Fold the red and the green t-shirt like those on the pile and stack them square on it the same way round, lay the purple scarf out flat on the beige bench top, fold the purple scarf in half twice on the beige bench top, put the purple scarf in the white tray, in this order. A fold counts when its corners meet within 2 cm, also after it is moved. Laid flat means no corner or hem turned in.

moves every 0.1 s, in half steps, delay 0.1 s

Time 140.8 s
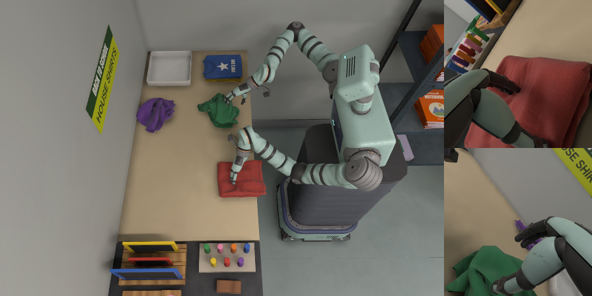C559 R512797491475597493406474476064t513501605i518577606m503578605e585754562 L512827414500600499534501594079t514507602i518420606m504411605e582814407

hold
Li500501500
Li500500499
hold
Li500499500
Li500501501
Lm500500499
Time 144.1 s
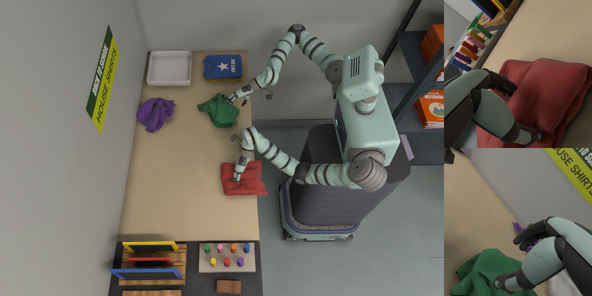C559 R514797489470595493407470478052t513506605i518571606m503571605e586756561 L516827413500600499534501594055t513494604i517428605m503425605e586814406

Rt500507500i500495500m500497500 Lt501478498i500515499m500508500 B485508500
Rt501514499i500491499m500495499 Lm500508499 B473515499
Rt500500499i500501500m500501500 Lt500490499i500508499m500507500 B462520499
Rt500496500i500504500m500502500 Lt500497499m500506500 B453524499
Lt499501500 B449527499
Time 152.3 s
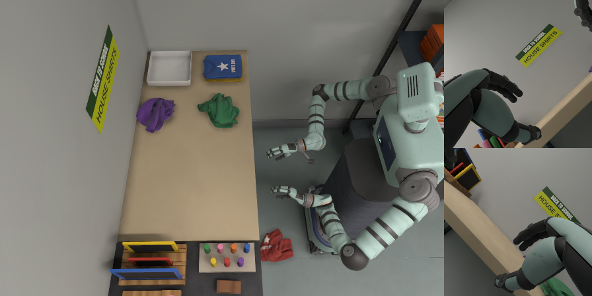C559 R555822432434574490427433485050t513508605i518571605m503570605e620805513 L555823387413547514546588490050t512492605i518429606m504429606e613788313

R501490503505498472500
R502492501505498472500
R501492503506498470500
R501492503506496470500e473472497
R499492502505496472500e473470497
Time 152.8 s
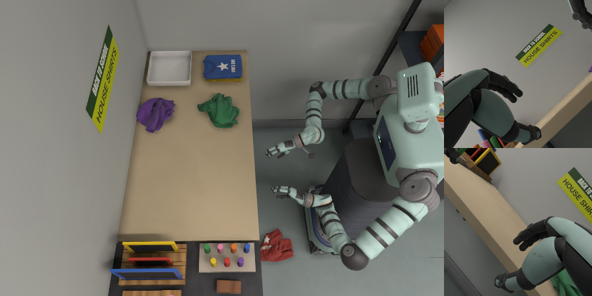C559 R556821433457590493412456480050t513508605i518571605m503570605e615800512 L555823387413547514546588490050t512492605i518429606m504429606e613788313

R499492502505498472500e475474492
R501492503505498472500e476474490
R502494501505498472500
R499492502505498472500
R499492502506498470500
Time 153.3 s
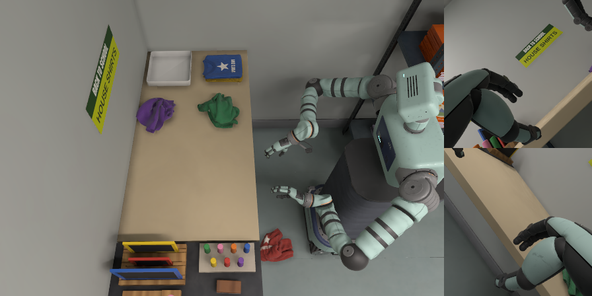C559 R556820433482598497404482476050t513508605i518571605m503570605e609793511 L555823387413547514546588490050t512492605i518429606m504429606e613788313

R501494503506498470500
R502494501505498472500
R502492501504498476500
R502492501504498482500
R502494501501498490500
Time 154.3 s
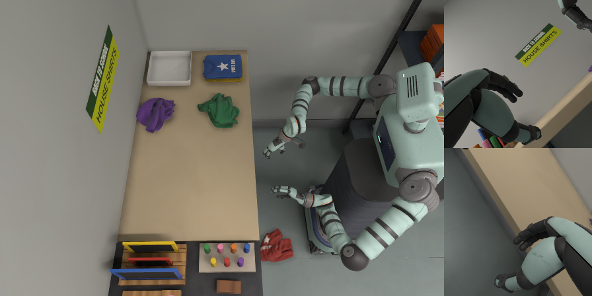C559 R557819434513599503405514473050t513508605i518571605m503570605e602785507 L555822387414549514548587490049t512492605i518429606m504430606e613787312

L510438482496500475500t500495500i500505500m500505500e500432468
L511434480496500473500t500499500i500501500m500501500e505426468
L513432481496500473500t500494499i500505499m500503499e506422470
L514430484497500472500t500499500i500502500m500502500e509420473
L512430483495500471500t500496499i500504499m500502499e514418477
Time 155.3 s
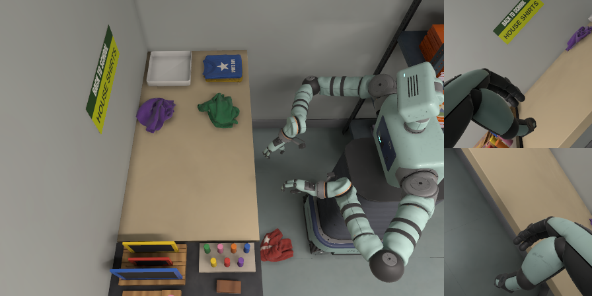C559 R557819434513599503405514473050t513508605i518571605m503570605e602785507 L562788376449585509584552485031t513482604i518439605m503438605e620744298

L517424482493502472500
L518422483494504473500
L518420483494504473500
L518420483494504473500
L520420486494504473500
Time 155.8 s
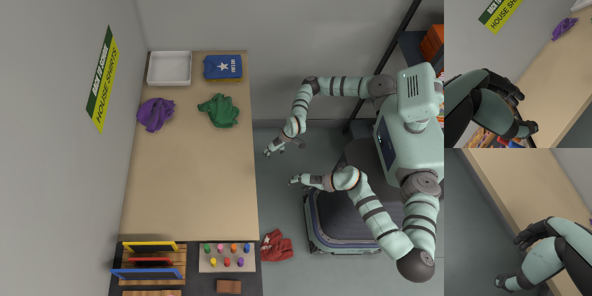C559 R557819434513599503405514473050t513508605i518571605m503570605e602785507 L567767371473596505594528480035t513485605i518437606m504437605e631728295

L522418486494504473500
L522420486494504473500
L518436489495504477500
L515456494497504484500
L510476497
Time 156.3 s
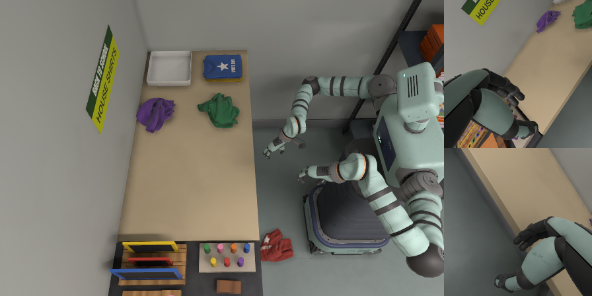C559 R557819434513599503405514473050t513508605i518571605m503570605e602785507 L573747367497600501597504475035t513485605i518437606m504437605e634720297

L504492499
hold
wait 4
L501498503
hold
hold
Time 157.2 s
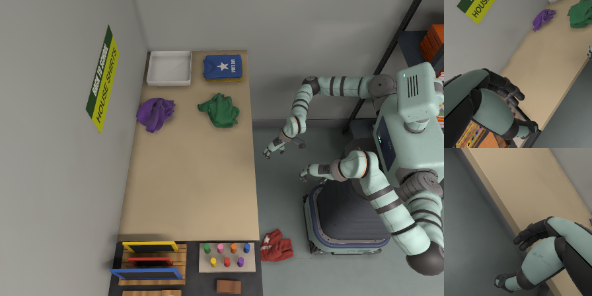C559 R557819434513599503405514473050t513508605i518571605m503570605e602785507 L573744366500600501597500474035t513485605i518437606m504437605e633719298

hold
B500502500
B500507500
B500515500
B500524500
B500532500
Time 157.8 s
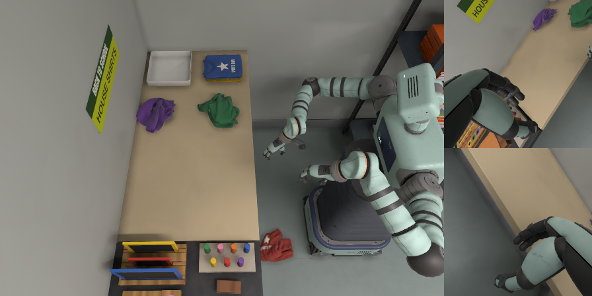C559 R557819431513599503405513473050t513508605i518571605m503570605e602785503 L573744365500600500597500474035t513485605i518437606m504437605e633719295

B500538500
B500545501
B500551501
L503498497 B500556500
B500561500
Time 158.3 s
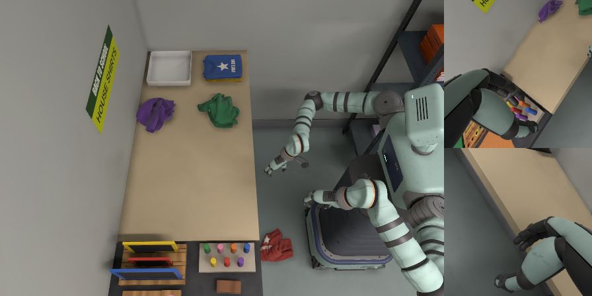C559 R557819408513599503405513473050t513508605i518571605m503570605e602785481 L574744341500600500597500474035t513485605i518437606m504437605e634719272

B500564500
B500567501
B500569501
B500570500
B500569500
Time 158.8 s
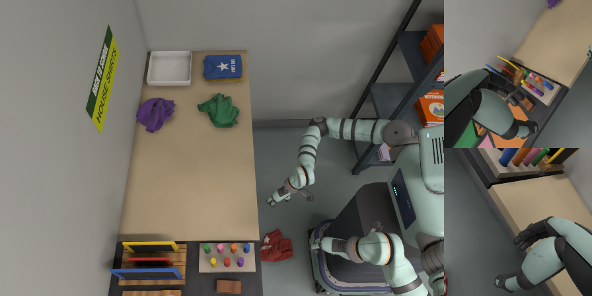C559 R557819372513599503405514473050t513508605i518571605m503570605e602785445 L574744304500600501597500475035t513485605i518437606m504437605e634719236

B500568501
B500566501
B500564500
B500560500
B500555500
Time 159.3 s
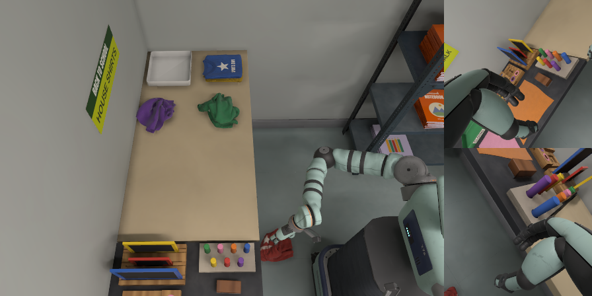C559 R557819334513599503405514473050t513508605i518571605m503570605e602785407 L574744267500600501597501475035t513485605i518437606m504437605e634719199

B500549501
B500543501
B500536500
B500529500
B500522500
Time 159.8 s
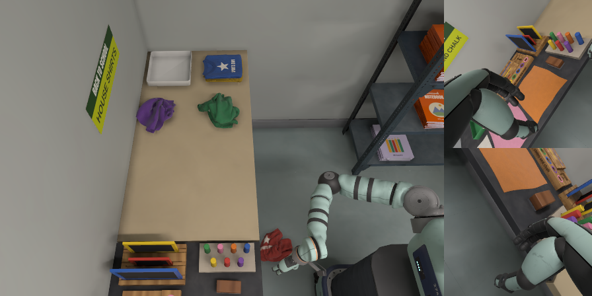C559 R557819307513599503405514473050t513508605i518571605m503570605e603785381 L574744240500600501597501475035t513485605i518437606m504437605e634719173

B500514500
hold
hold
hold
hold
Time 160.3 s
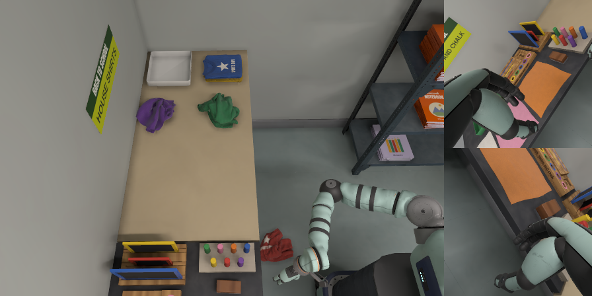C559 R557819301513599503405514473050t513508605i518571605m503570605e603785375 L574744234500600501597500475035t513485605i518437606m504437605e635719166

hold
hold
hold
hold
hold
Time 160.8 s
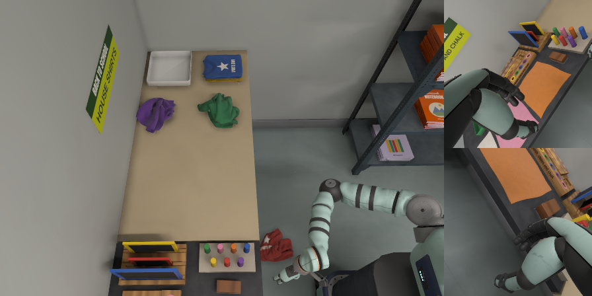C559 R557819301513599503405514473050t513508605i518571605m503570605e602785374 L574744234500600501597501475035t513485605i518437606m504437605e635719166

R513514519500490500500t500495500i500505500m500505500
R525532538500480500500t500490500i500510500m500510500
R534548554501472498500
R539558564501468498500
R543560567501466498500
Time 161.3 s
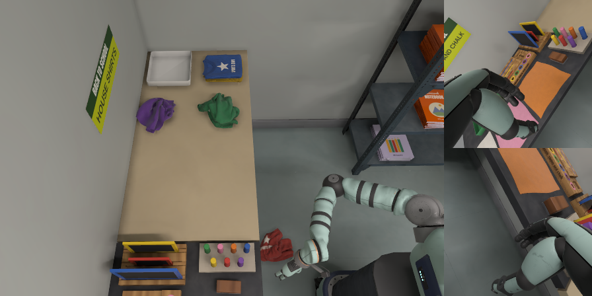C559 R562826308513599505409514460066t513500605i518579606m503578605e609789383 L574744234500600501597501475035t513485605i518437606m504437605e635719166

R543560565503464497500
R545560562503464497500
R543558559501464498500
R543556555501464498500
R543554553503464497500
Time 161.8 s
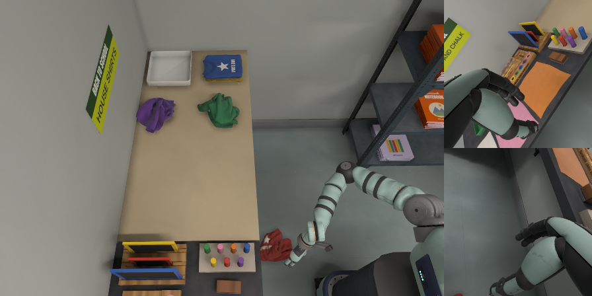C559 R573843326512599511428516433070t513498605i518581605m503580605e626792398 L574744234500600501597501475035t513485605i518437606m504437605e635719166

R546554552505464498500
R546554550506464500500
R546552552506464500500
R548552552507464498500
R548552552507464498500
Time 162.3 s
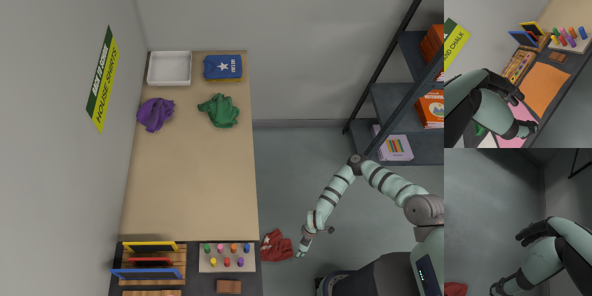C559 R585859341508598519455520413070t513498605i518581605m503580605e638791406 L574744234500600501597500475035t513485605i518437606m504437605e635719166

R548550550507464498500
R549548548507464498500
R548548546506464500500
R549548542506464500500
R548546540507466498500
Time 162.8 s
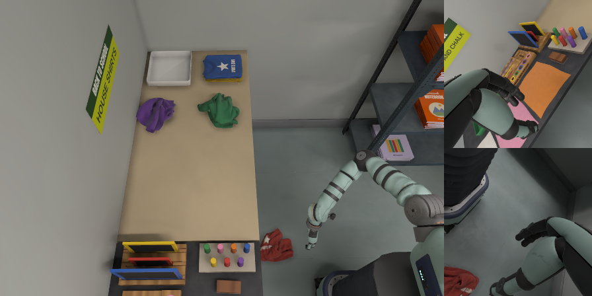C559 R598874355501597526487526404070t513498605i518581605m503580605e645790409 L574744234500600501597500475035t513485605i518437606m504437605e635719166

R546544533507466498500
R545542528506464500500
R545542522506464500500
R544540515507464498500
R541538510506464500500
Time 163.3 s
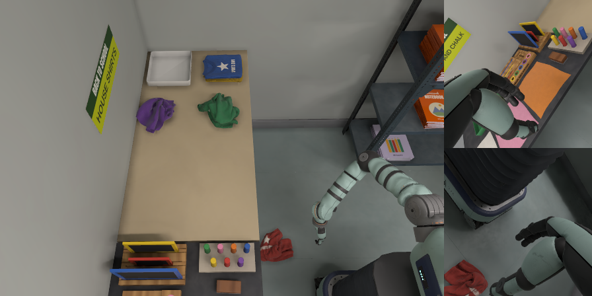C559 R612888365491595531523532408070t513498605i518581605m503580605e650794409 L574744234500600501597500475035t513485605i518437606m504437605e635719166

R539536505506466502500
R540534501503466503500
R540534501501464503500
R540534501501464503500
R538532500503464503500
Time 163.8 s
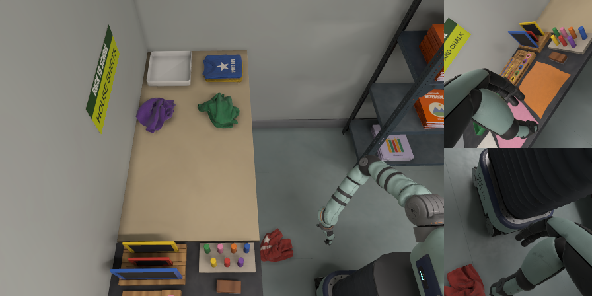C559 R621898366480594529549535421070t513498605i518581605m503580605e652798407 L574744234500600501597500475035t513485605i518437606m504437605e635719166

R537532502503464503500
R537532502501466503500
R537530502501466503500
R538530500503464503500
R535530501503464503500e517522487
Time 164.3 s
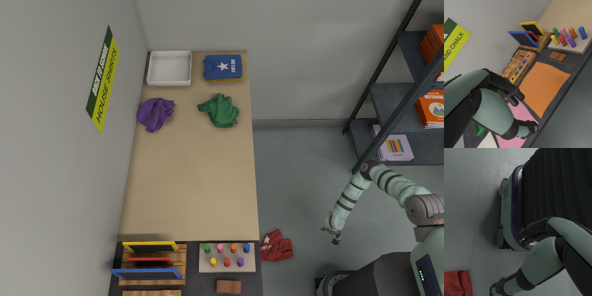C559 R631908366469592522572538442070t513498605i518581605m503580605e655803404 L574744234500600501597500475035t513485605i518437606m504437605e635719166

R535530501501466503500e517520487
R533528503501466504500
R533526503501464504500
R534526501503464503500
R533526503503464503500
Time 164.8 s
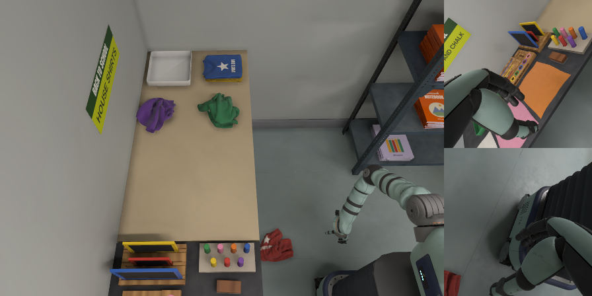C559 R640917366460591511586541470070t513498605i518581605m503580605e659808401 L575744234500600501597500475035t513485605i518437606m504437605e635719166

R531524502501464503500
R531522502501464503500
R529522501503466503500
R527520501503466503500
R523514501501474503500
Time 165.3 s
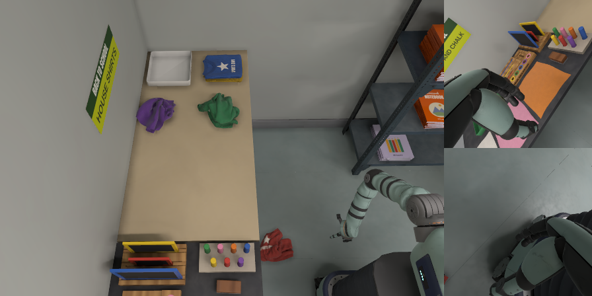C559 R648924367456590498590544502070t513498605i518581605m503580605e661812397 L574744234500600501597500475035t513485605i518437606m504437605e635719166

R515508501501482503500
R508502501
R502498501500498500500
hold
hold
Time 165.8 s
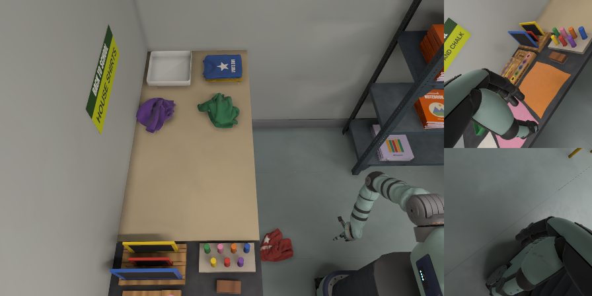C559 R652927367455589492588545516070t513498605i518581605m503580605e662813396 L575744234500600501597500475035t513485605i518437606m504437605e635719166

hold
R503504499e496508501 L500506500e494512500
R504516499e487518502 L500518500e488528498
R504528499501500498500e482530504 L498530499501500498500e482544498
R504536499e482540504 L498540499e480554497
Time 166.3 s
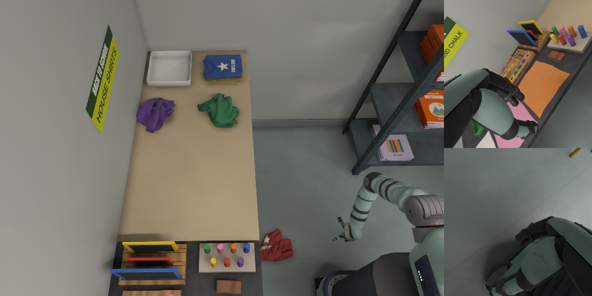C559 R652930367456589492588545516070t513498605i518581605m503580605e661815396 L574748234500600501597500475035t513485605i518437606m504437605e633722166

R502546501e480546502 L498548499e480560495
R502550501e479550499 L501550498e481560494
R502544501500500500500e482546502 L503544499500500500500e482556496
R502538501e485542506 L502538501e482552498
R504534501e489540509 L502532501e481550500
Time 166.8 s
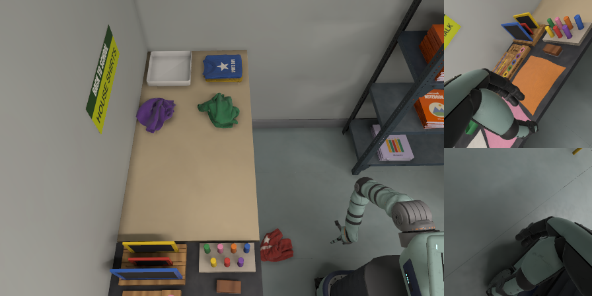C559 R653944367457590492588544516070t513498605i518581605m503580605e655830397 L573763234501600501597500475035t513485605i518437606m504437605e628741164

R503536499e487542508 L502536501e481552500
R500538500e485544507 L503538499e480554497
R500536500500500500500e487542508 L503536499e479552499
R500536500e489542509 L502536501e479552499
R501536498e487544508 L504536501e478552501
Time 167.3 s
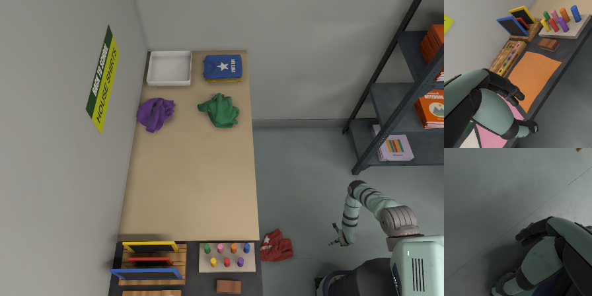C559 R653954367457590492588544516070t513498605i518581605m503580605e652840398 L573773234501600501597499475035t513485605i518437606m504437605e624753164

R502536501e486544510 L504534499e477554500
R500536500e486544510 L503534499e477554500
R500538500e487546508 L503536499e477554500
R498536499e487544508 L504534499e474554502
R497534501499500502500e486542510 L506530500e474552502
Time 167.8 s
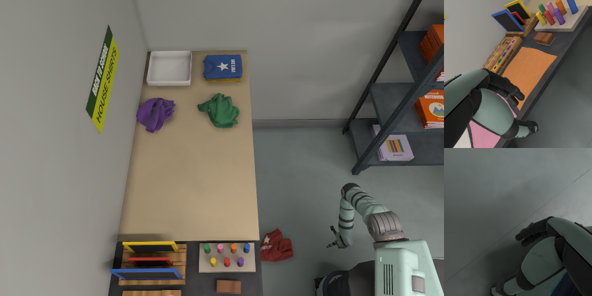C559 R653966367457590492589544516070t513498605i518581605m503580605e648855401 L573785234501600501597500475035t513485605i518437606m504437605e617771163

R496530499e483542511 L506526500e473550504
R496524499e484538516 L506520500e471548505
R496514501499500502500e487526513 L506510500499500502500e477534505
R496504501e492510506 L506498500
R498498499501500503500e496500499 L508492501
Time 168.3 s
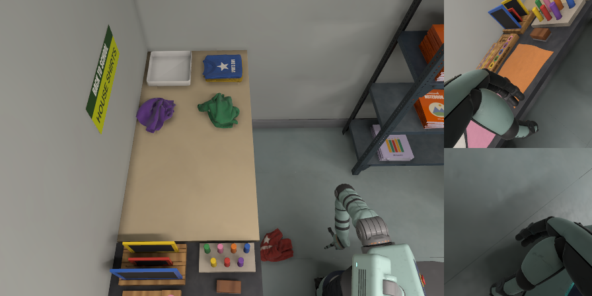C559 R652972367456589492588545516070t513498605i518581605m503580605e645863404 L574790234500600501597501475035t513485605i518437606m504437605e612781164

hold
hold
hold
B501500500
B507499500
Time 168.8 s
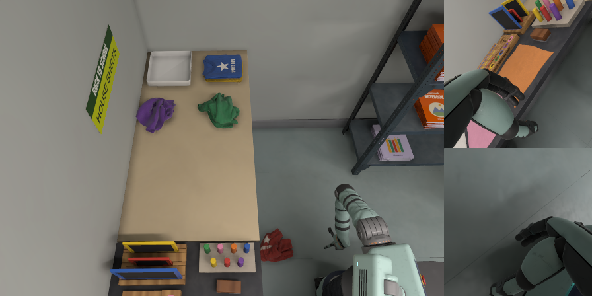C559 R651972367455589492588545516070t513498605i518581605m503580605e645863404 L575789234500600501597500475035t513485605i518437606m504437605e613780164

R502498501 B518498500
B530496500
B540495499
B549493499
B555493499
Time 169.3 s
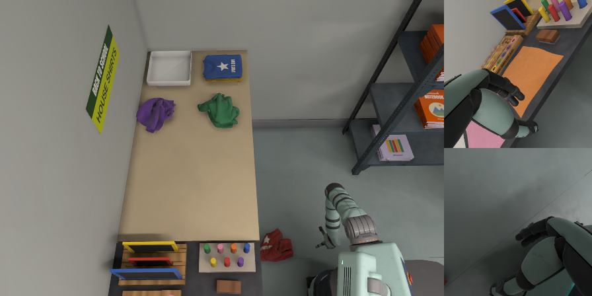C559 R637972368455589492588545516070t513498605i518581605m503580605e633863406 L559789236500600501597500475035t513485605i518437606m504437605e600780165

B560492500
B562492500
B561492499
B558493499
B552493499
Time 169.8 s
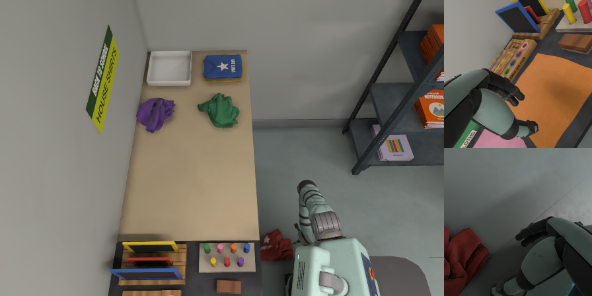C559 R603972373456589492588545516070t513498605i518581605m503580605e601863410 L526789241500600501597500474035t513485605i518437606m504437605e567780170

B545494499
B536495500
B525497500
B513498500
hold
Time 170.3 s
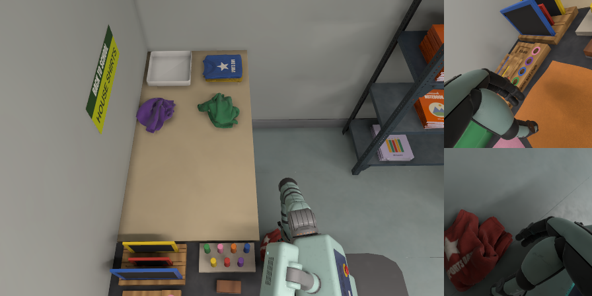C559 R583972375456589492588545516070t513498605i518581605m503580605e578862413 L505789244500600500597500474035t513485605i518437606m504437605e544780173

hold
hold
hold
hold
hold
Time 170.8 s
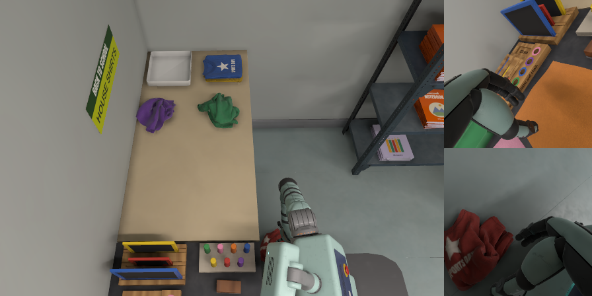C559 R583972375455589493588545516070t513498605i518581605m503580605e577863413 L506789243500600501597500474035t513485605i518437606m504437605e543780173

hold
R496508499
R492522497502500501500
R489532496503502503500
R487538494503502503500
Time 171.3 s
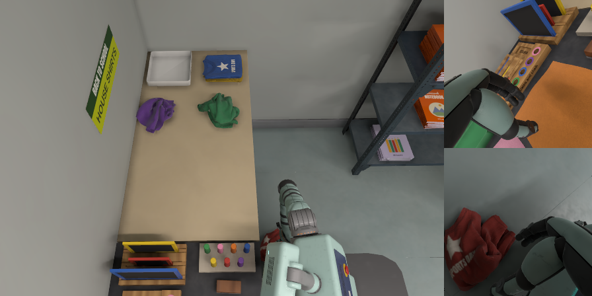C559 R582975375455589493588546516070t513498605i518581605m503580605e577864411 L506789243500600501597500474035t513485605i518437606m504437605e543780173

R487542494503502503500
R489542496
R489542496504502501500
R489542496504502501500
R492542497503502503500
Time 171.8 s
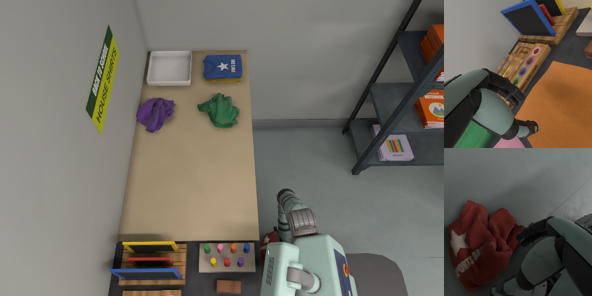C559 R578989374453588497587547516070t513498605i518581605m503580605e576875401 L506789243500600501597500474035t513485605i518437606m504437605e543780173

R492544497
R492544497
R494544498
R496544499
R496542501
